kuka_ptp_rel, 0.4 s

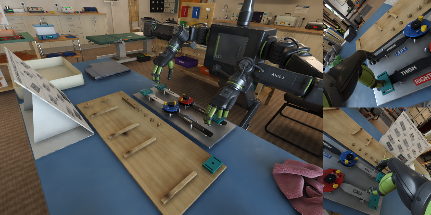R joints 95 44 -88 128 -121 89 -97, 439 -124 123, 1 -1 -100, 100 1 1, 63, tips 15 8 124, 24 86 126, 6 86 126, -10 40 66, -21 39 59. L joints 71 55 -76 133 46 -87 76, 424 176 54, -1 0 -100, -100 -1 1, 63, tips 16 -7 125, 24 -86 125, 6 -86 125, -10 -40 66, -21 -39 59. Torso joints 324. Base. Camera 940 423 440, -56 -62 -55, -76 65 4

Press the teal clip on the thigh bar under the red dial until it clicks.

R: PTP_REL {A1 -0.04, A2 -0.04, A3 -0.02, A4 -0.17, A5 0.00, A6 -0.08, A7 -0.10}
R: GRIP(62.8)
L: PTP_REL {A1 -0.42, A2 -0.19, A3 -0.22, A4 -0.73, A5 -0.52, A6 0.58, A7 -0.27}
L: GRIP(50.5)
L: SET_thumb({thumb_x -1.5, thumb_y -1.7, thumb_z -0.2})
L: SET_little({little_x 0.5, little_y 0.1, little_z 1.0})
